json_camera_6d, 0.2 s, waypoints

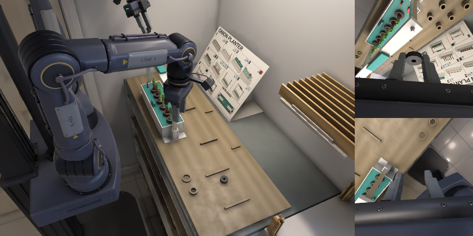R 5 -14 830, 0 73 68, -39 63 -67, 38. L -132 -385 1132, 36 79 49, 50 -61 62, 29. Base. Camera 854, 0 -73 -69
{"right": {"position": [0.005, -0.014, 0.830], "rotation": [0.919, 0.271, -0.285, -0.394, 0.629, -0.671], "gripper": 0.038}, "left": {"position": [-0.132, -0.385, 1.132], "rotation": [-0.791, -0.022, 0.612, 0.496, -0.609, 0.619], "gripper": 0.029}, "base": [0.000, 0.000, 0.000]}

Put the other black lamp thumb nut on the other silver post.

{"right": {"position": [0.005, -0.014, 0.830], "rotation": [0.919, 0.271, -0.285, -0.394, 0.629, -0.670], "gripper": 0.038}, "left": {"position": [-0.143, -0.384, 1.134], "rotation": [-0.831, 0.036, 0.555, 0.410, -0.633, 0.656], "gripper": 0.000}, "base": [0.000, 0.000, 0.000]}
